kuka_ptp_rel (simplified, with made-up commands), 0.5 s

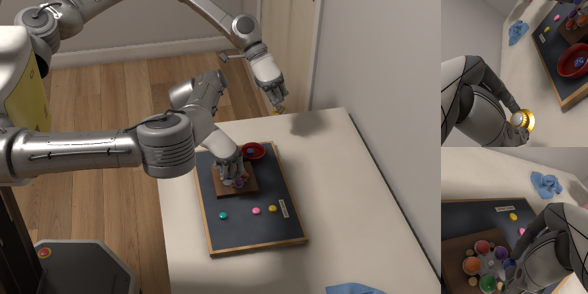R joints 95 26 -90 93 -115 98 -50, 588 -4 63, 5 -3 -100, 73 -68 5, 3, tips 17 37 122, 19 64 124, 7 48 68, -11 46 60. L joints 80 69 -99 86 -22 22 85, 722 224 106, 38 -11 -92, -27 94 -23, 11, tips 15 -30 134, 16 -68 136, 7 -48 68, -11 -46 60. Torso joints 633. Base. Camera 607 -1011 1082, -3 74 -68, 100 2 -2

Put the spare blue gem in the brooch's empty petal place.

R: PTP_REL {A1 -0.57, A2 -0.32, A3 -0.36, A4 0.15, A5 -0.45, A6 -0.45, A7 0.25}
R: GRIP(0.0)
R: SET_thumb({thumb_x -1.0, thumb_y -8.4, thumb_z 3.2})
R: SET_index({index_x -1.5, index_y 7.5, index_z 4.6})
L: PTP_REL {A1 0.03, A2 0.07, A3 0.00, A4 0.07, A5 -0.02, A6 0.00, A7 0.02}
L: GRIP(0.0)
